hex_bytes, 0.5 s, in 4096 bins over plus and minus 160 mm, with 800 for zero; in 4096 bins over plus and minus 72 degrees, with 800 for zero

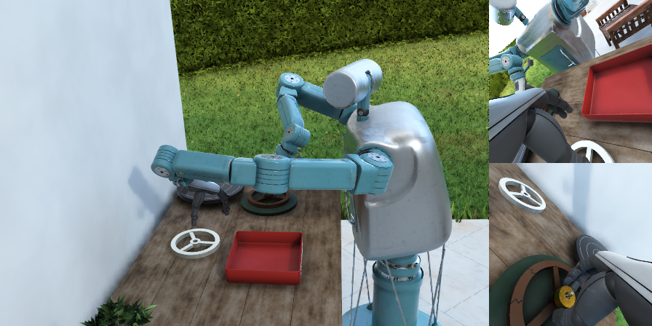R 36 751 1540, 0 100 0, -100 0 10, 39, tips 14 19 124, 24 74 126, 7 73 125. L -142 674 1239, 0 100 0, -83 0 -56, 88, tips 15 5 125, 24 -98 125, 7 -99 125. Base. Camera 800, -2 38 92, 100 6 0

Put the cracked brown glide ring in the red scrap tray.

7F88017FD8047FCE499AF7FF80C802800800800800800800800800800800800800148800800800800800800800800800800800800
